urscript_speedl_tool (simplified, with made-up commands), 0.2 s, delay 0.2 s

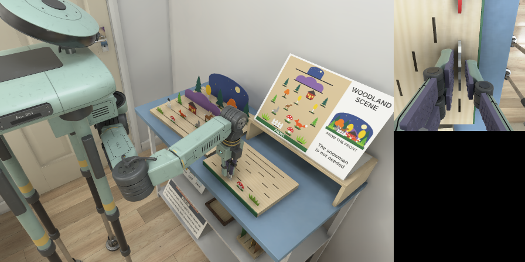R 122 768 699, 0 100 0, -81 0 -58, 13. Base. Camera 824, 1 63 77, 100 -1 0

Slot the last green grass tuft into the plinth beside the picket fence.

speedl(in_tool([-0.183, -0.001, -0.097, 0.00, 0.00, -0.02]), a=5)
rq_move(227)
set_base([0.000, 0.000, 0.00])
